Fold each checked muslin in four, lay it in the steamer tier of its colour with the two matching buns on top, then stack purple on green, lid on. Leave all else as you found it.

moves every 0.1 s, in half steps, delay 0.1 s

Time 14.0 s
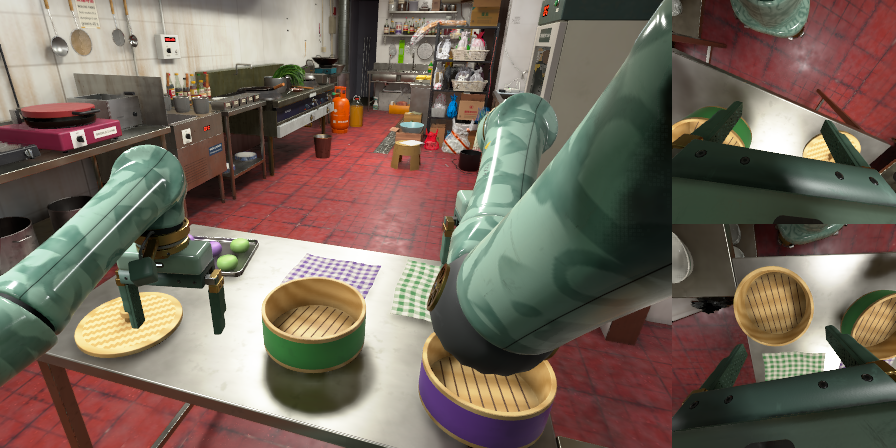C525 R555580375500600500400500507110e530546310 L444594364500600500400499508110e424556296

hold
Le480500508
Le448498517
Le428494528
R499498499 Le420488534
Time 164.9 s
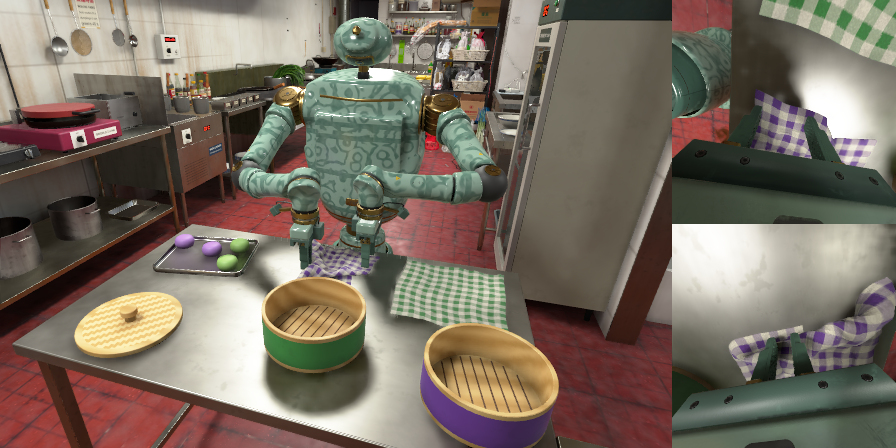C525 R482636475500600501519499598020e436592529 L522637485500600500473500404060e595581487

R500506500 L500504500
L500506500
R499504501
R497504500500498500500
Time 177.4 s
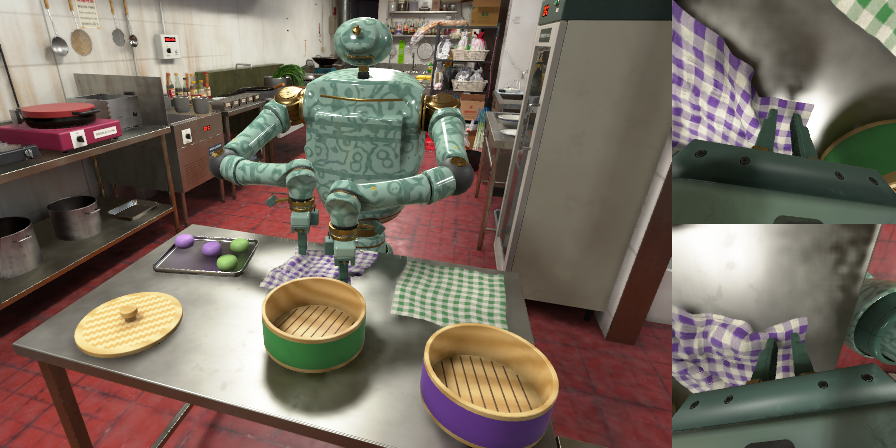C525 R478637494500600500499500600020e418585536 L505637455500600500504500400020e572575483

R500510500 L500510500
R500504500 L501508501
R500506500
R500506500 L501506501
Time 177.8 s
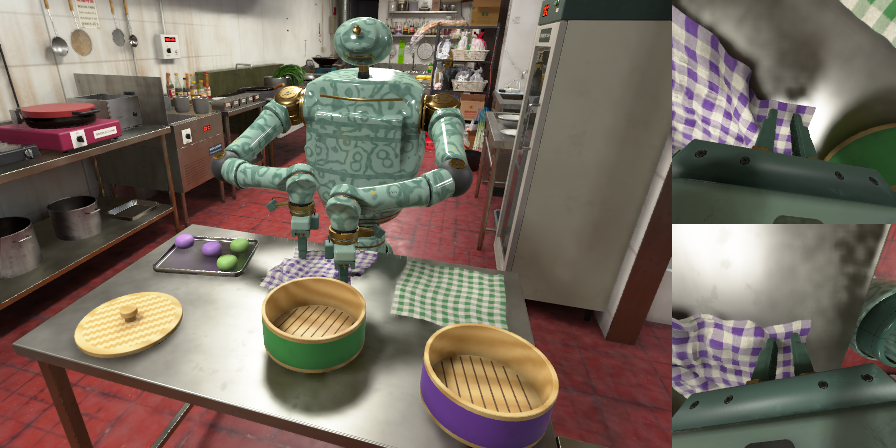C525 R478638494500600500499500600020e418586536 L505637455500600499504499400020e572576483

R500508503 L503506500500502500500
R497506511501508501500 L509506492500512500500
R495506521501518501500 L519506483501522499500
R493506528500524500500 L527506476501530499500
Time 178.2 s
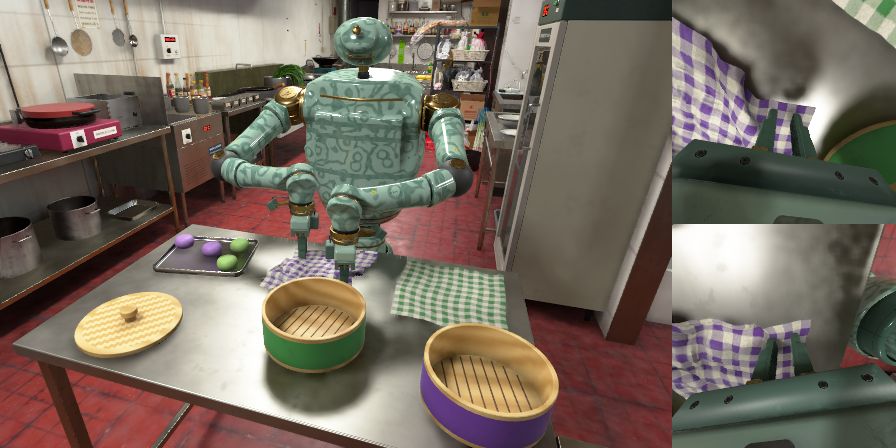C525 R478638496500600500505500600020e417586537 L507637453500600499496499400020e573576483

R491506532501526499500 L528506474500534500500
R493504531501524499500 L528506474500534500500
R493504525501522501500 L525506477500528500500
R495506515501514501500 L518506487500516500500
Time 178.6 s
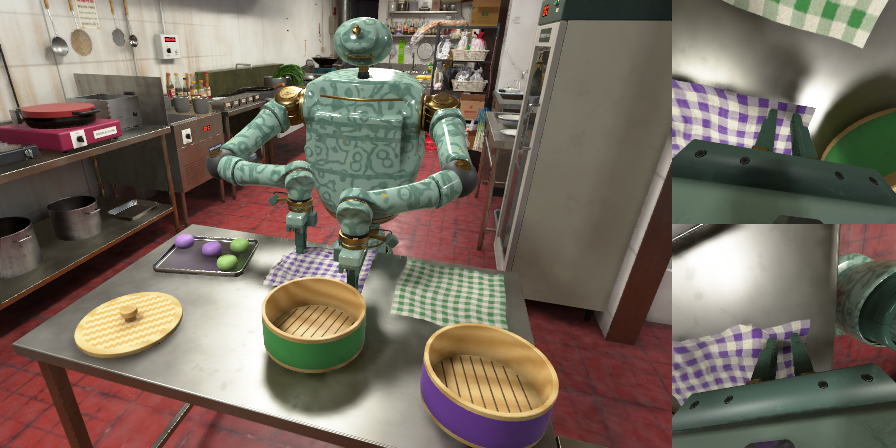C525 R476638502500600500523500597020e414585539 L512637448499600499472499404020e576576483

L507506496500506500500
hold
hold
R500484503 L501486499
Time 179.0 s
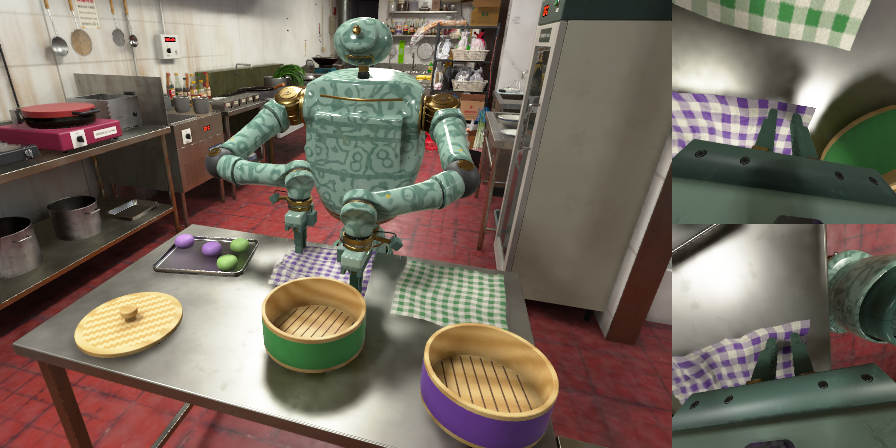C525 R476638503500600500525500597020e413585540 L513637448499600499470499405020e576576483

R499464499500500500540 L501464501501500499540
R497442481 L502442514
R492434464 L503436530
R489442446500502500500 L502444541500498500500
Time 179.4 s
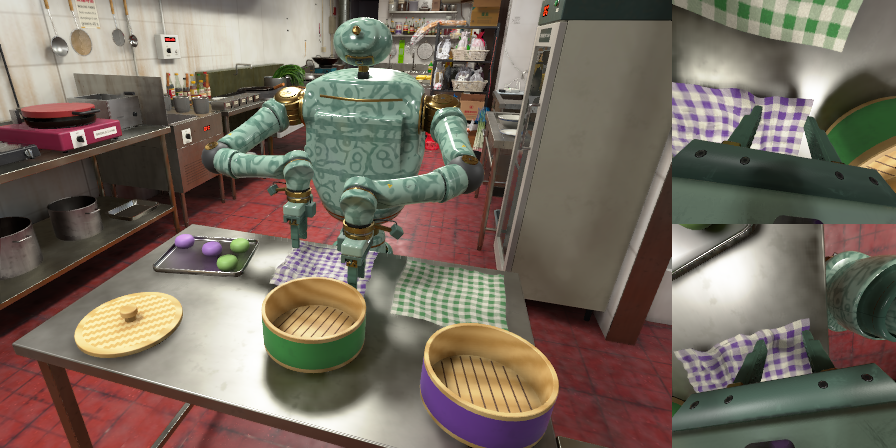C525 R475627499500600500525500597060e412577536 L513627451500600500470499405060e579571481

R485452433 L503452548501496499500
R484456428501502499500e518476473 L504456553
R485458433500502500500 L506458551501498499500
R487464444 L505466544501498499500
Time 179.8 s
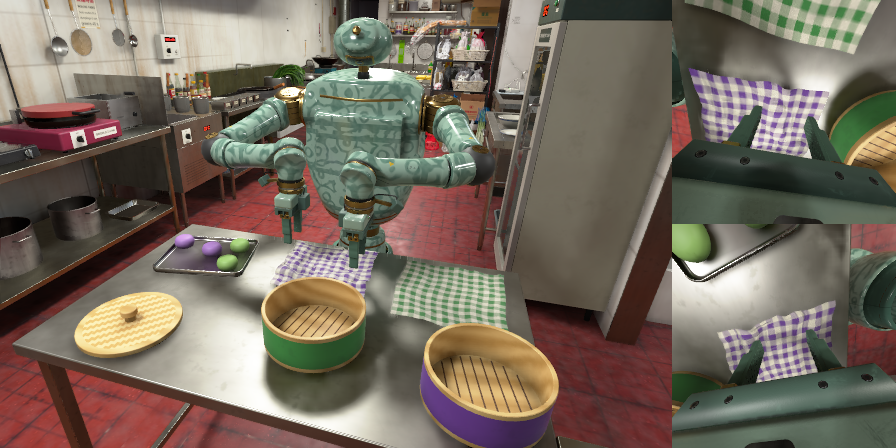C525 R472618484500600501527499596060e416571530 L514617461500600500472500404060e584565480

R492472459 L503474533
R495486477499502499500 L499486520
hold
L500498503
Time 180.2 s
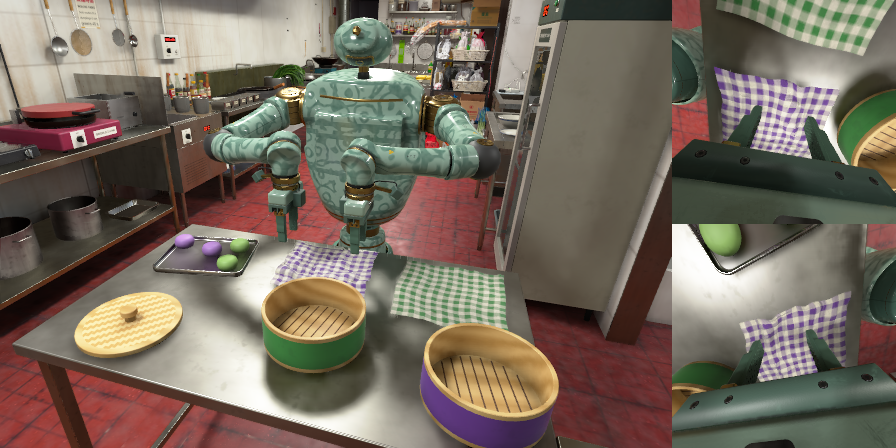C525 R471614478500600501527499596060e418568528 L514614465500600500472500404060e585563479

L501498501
L501502501
R504504502 L499516501
R510512502501502501500 L494534503500502500500
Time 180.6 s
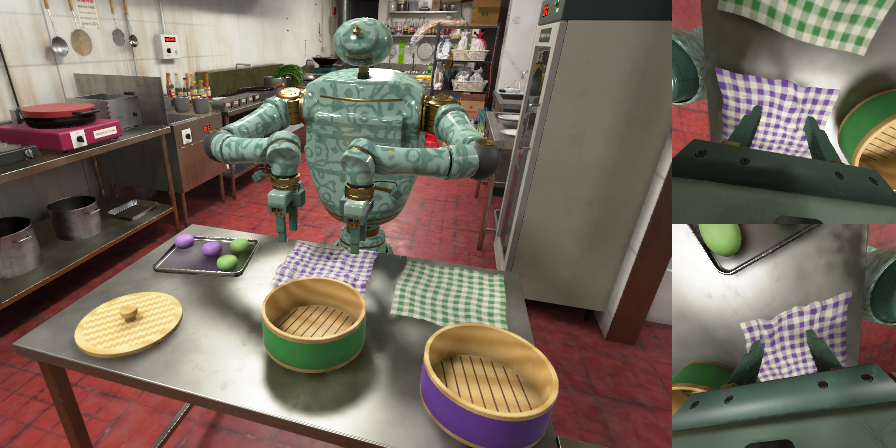C525 R471614478500600500527500596060e418569528 L514615466500600500472500404060e585563480

R515524502500506503500 L491556502500506500500
R518534502499508501500 L490570504500506500500
R515554502 L493556504500504500500
R507568502 L496534504
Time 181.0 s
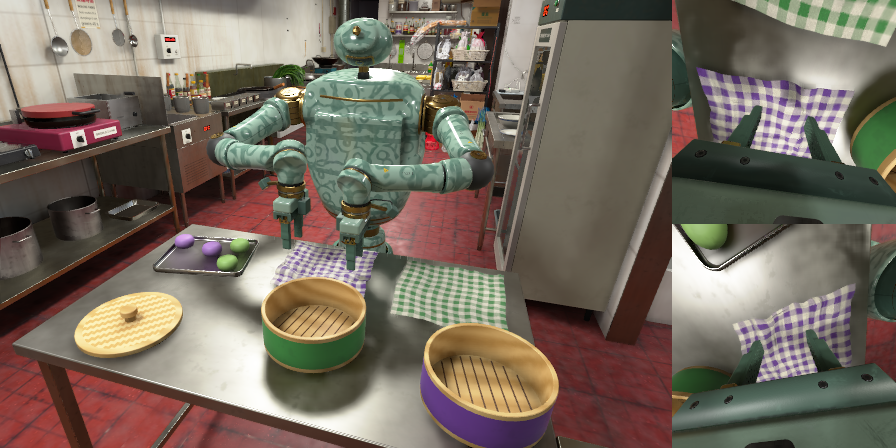C525 R474623478499600500531500595060e421573527 L512628466501600501469501405060e582572481

R503562503 L499524501
R501552501 L500528503
R501542501 L501530501
R500534500 L500528500
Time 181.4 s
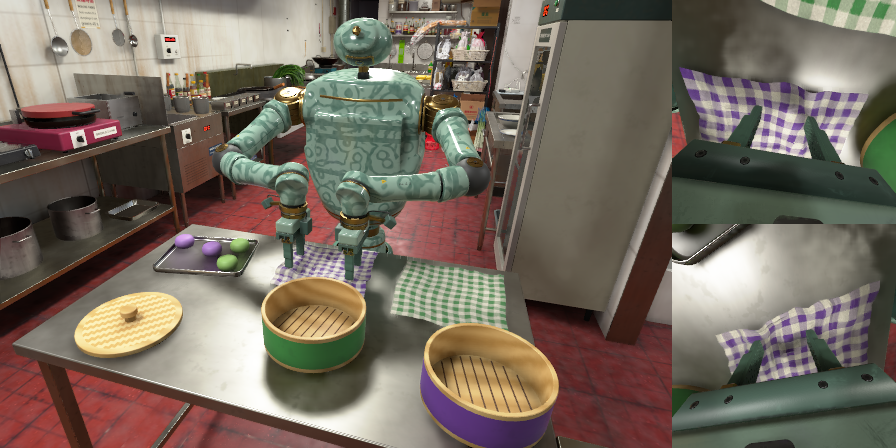C525 R475635478500600500531500595060e423581529 L512634466501600500469501405060e582575483

R499522501 L500520500
R499512501 L501512501
R500504500 L501506501
R501504501 L501508501
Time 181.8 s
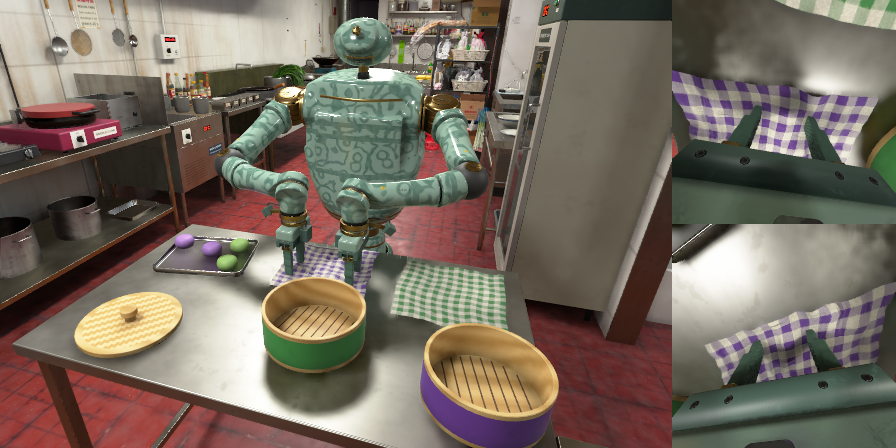C525 R475638478500600500531500595060e423583530 L512637466500600500469500405060e582577483

R501506501
R500506500500500500490 L501506501501500501490
R500506500500500500490 L501506501503500500490
R503506500500500500490 L504506502501500499490
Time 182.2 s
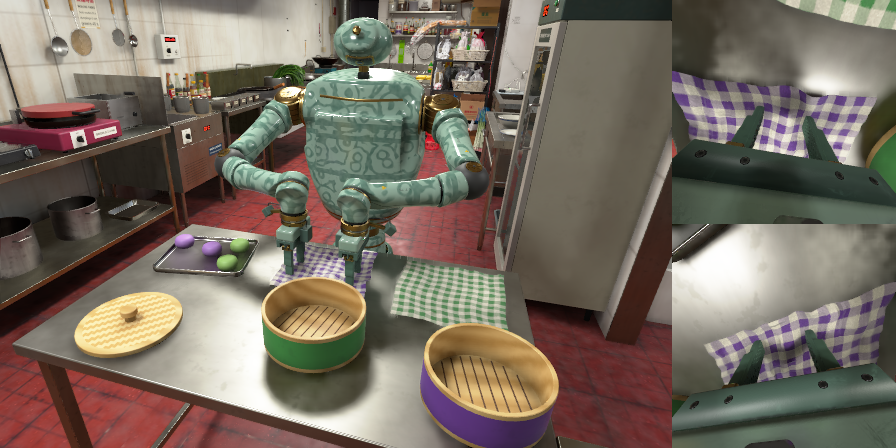C525 R475638478500600500531500595050e423583530 L512637466499600500469499405050e582577483

R503506500500500500490 L504506502501500499490
R503506500500500500490 L506506500501500499490
R501506499501500501490 L504506499501500499490
R501506499501502501490 L504506499501500499490
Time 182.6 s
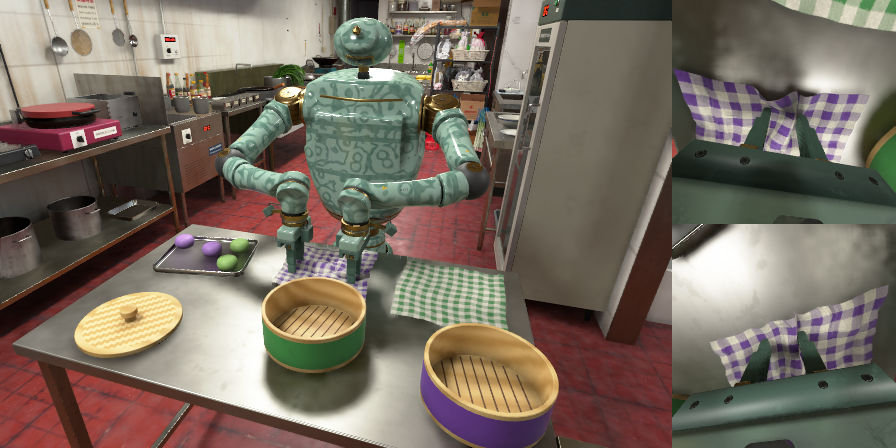C525 R475638478500600500531500595031e424583530 L512637466500600499468499405030e582577483

R503504500500502500490 L504506502503500500490
R501506501500500500490 L504506502501500499490
R500506500500500500490 L501506501501500499490
R499506501500500500491 L501508501501500499492
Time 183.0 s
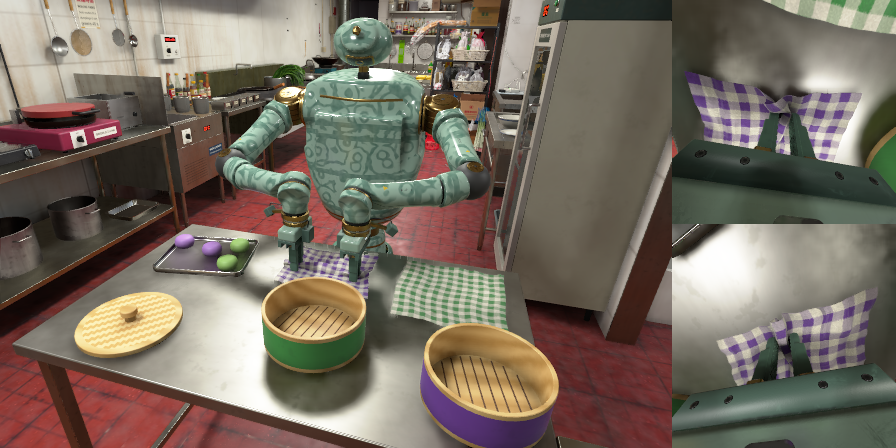C525 R476638478499600500532500595012e424583530 L513637466500600500468500405012e583577483

R499506501500500500494 L501508501501500499494
R500506500500500500495 L501508501501500499494
L501508501501498499495
hold
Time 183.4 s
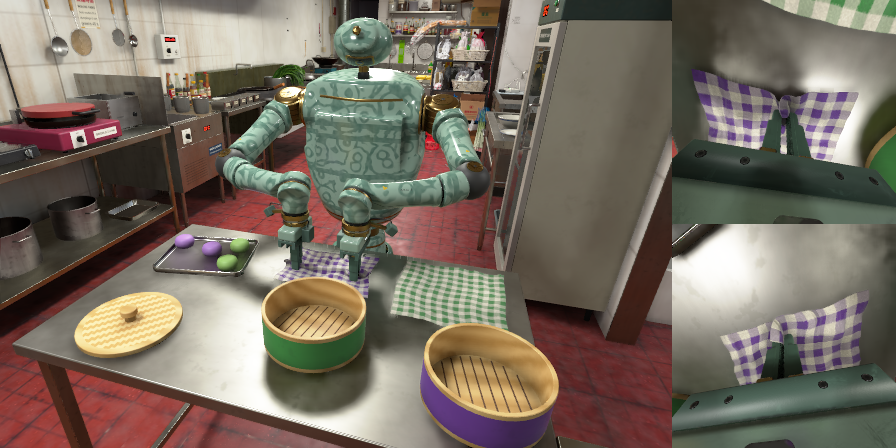C525 R476638478500600499532501595004e424583530 L513637466500600500469500405009e583577483

hold
hold
R496486496 L500488497
R493466493 L500466492503502500500
R492444488501500499495 L499444487
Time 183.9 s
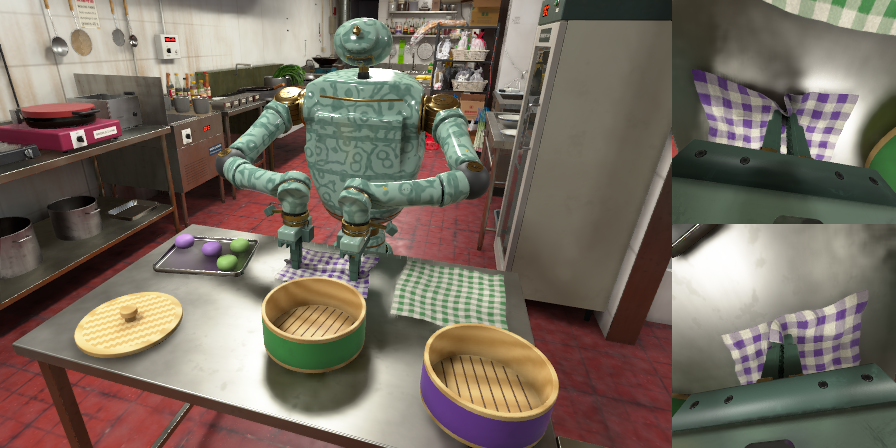C525 R475636477499600500532500595003e423581529 L513636465500600500469501405009e583575482

R492432485 L498432486
R491424481 L497424479
R490418477 L493418471
R489416473 L490416471
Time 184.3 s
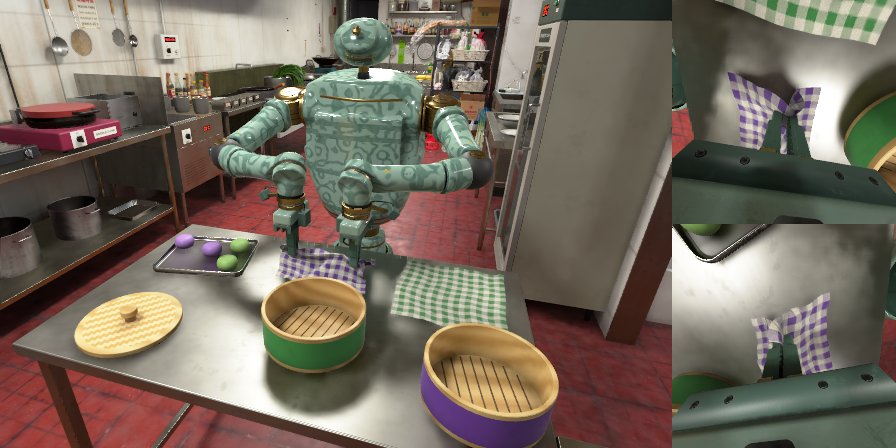C525 R473621474500600500532500595002e422570525 L512620461500600501468501405009e581565480

R489418470 L490420468
R488440463497500503500 L489440461496500501500
R486474461493500504500 L488472460491500502500
R494514481486500505500 L494516481486500505500
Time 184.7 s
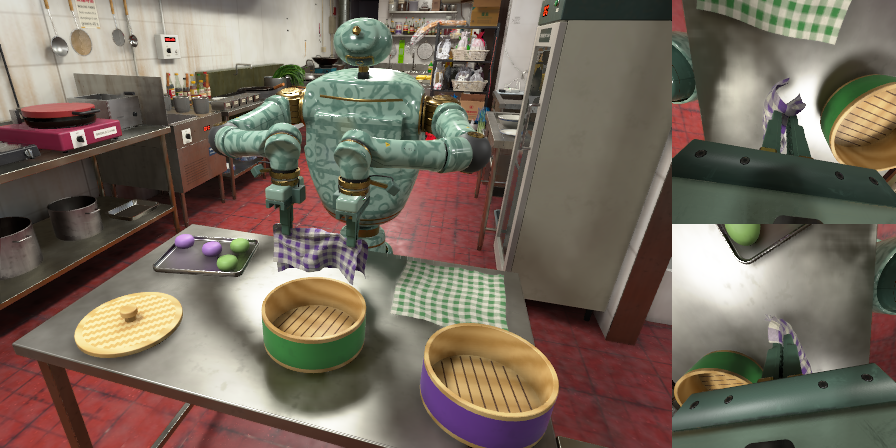C525 R471606466499600499532501595002e425562522 L509606453499600499468499405009e577557479

R502544509478500506500 L504546510478500506500
R508554533477500507500e475554528 L512552535477500507500
R513548547480500508500 L518548546481500506500
R517544552483500508500 L519546550484500506500
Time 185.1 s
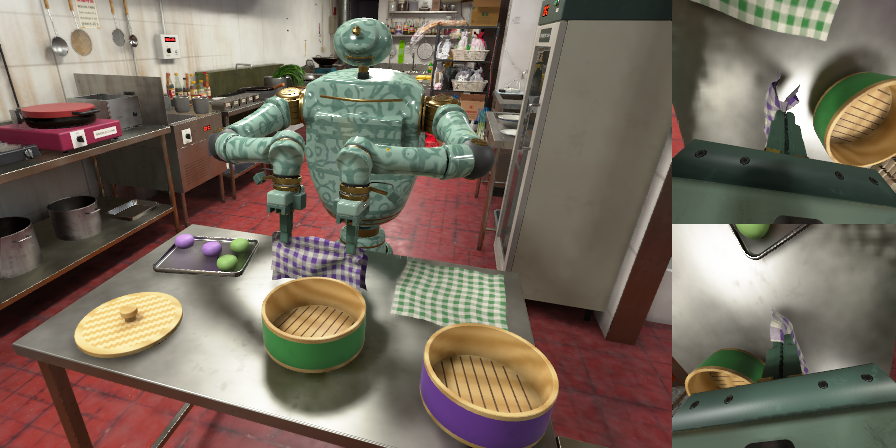C525 R471613467495599486531514594002e422569525 L510613455495599486468486406002e583563479

R517542555484500506500 L519542553484500506500
R517538555484500506500 L521538556483500505500
R517536555484500506500 L521536556483500505500
R517534552484500506500 L517534552486500505500e525534515
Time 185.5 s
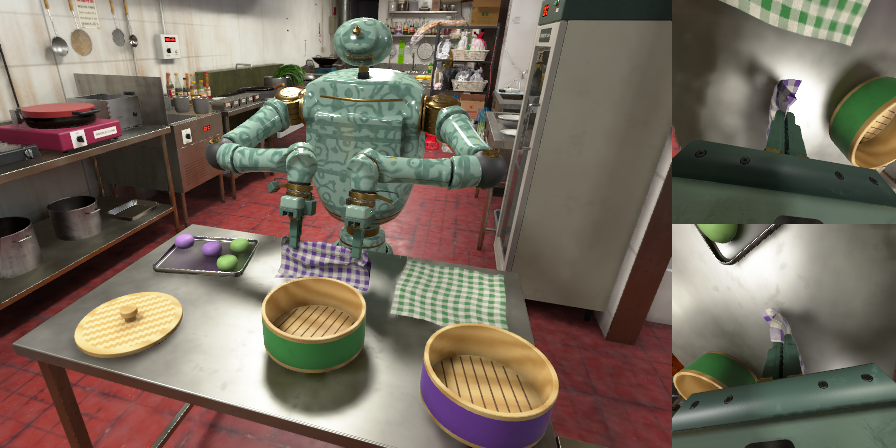C525 R475622479491596473530528591002e417576531 L513622466491596474469472409002e591570482

R513532547487500506500 L516532548486500505500
R512530543487500506500 L518532543484500503500
R512530540487500506500 L515528540487500504500
R511526536488500505500 L512524535490500504500
